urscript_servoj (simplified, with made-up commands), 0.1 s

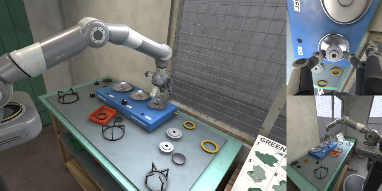R joints 6 61 2 53 -23 77 -42, 793 -60 1002, 1 1 -100, 96 28 1, 47, tips 0 -37 176, 30 101 174, 0 33 178, -30 108 170. Torso joints 867. Base. Camera 125 -688 1515, 57 66 -48, 77 -63 5
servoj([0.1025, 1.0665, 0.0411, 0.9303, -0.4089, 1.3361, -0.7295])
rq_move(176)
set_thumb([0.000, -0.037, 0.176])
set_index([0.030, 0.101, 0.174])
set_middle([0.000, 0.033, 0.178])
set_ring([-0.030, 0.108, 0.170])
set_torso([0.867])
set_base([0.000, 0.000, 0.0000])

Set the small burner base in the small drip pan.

servoj([0.1017, 1.0819, 0.0425, 0.9330, -0.4030, 1.3127, -0.7196])
rq_move(201)
set_thumb([0.000, -0.024, 0.173])
set_index([0.030, 0.100, 0.174])
set_middle([0.000, 0.014, 0.172])
set_ring([-0.030, 0.109, 0.170])
set_base([0.000, 0.000, 0.0002])
